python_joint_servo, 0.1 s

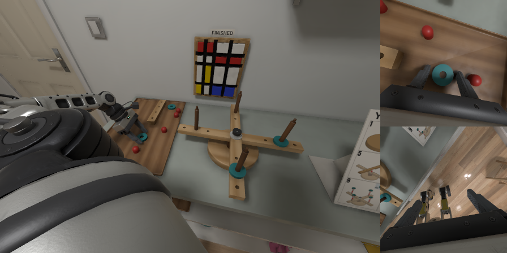R joints 115 49 -92 116 -68 98 -112, 363 -178 269, 0 0 -100, 0 -100 0, 110. L joints 99 122 -119 93 116 -63 93, 213 547 22, 34 -36 -87, -72 -69 0, 63. Torso joints 389. Base. Head 49 41. Camera 95 64 470, 49 57 -66, 76 -65 0
right.servo_j([2.013, 0.863, -1.612, 2.030, -1.181, 1.704, -1.954])
right.gripper.move(0.110)
left.servo_j([1.720, 2.122, -2.085, 1.619, 2.031, -1.092, 1.630])
left.gripper.move(0.063)
torso.move(0.389)
base.move(0.000, 0.000, 0.000)
head.move(0.859, 0.721)

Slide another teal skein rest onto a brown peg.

left.gripper.move(0.023)
